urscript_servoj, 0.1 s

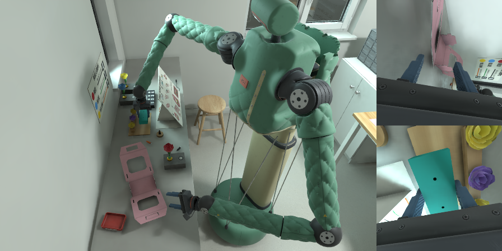R joints 65 87 -105 110 71 -52 -34, 487 -627 81, 0 0 -100, 89 -45 0, 57. L joints 14 42 -54 110 23 -12 82, 631 46 74, 60 -73 -33, -7 -46 88, 60. Torso joints 912. Base. Camera 883 675 1244, -36 -62 -69, -86 51 -1
servoj([1.1262, 1.5219, -1.8394, 1.9199, 1.2462, -0.9139, -0.5869]) # right
rq_move(122) # right
servoj([0.2368, 0.7344, -0.9478, 1.9210, 0.4021, -0.2177, 1.4285]) # left
rq_move(117) # left
set_torso([0.912])
set_base([0.000, 0.000, 0.0000])

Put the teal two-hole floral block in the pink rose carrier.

servoj([1.1582, 1.5632, -1.7816, 1.9773, 1.2886, -1.0082, -0.5875]) # right
rq_move(133) # right
servoj([0.2381, 0.7341, -0.9487, 1.9196, 0.4029, -0.2177, 1.4286]) # left
set_base([0.000, 0.000, 0.0001])
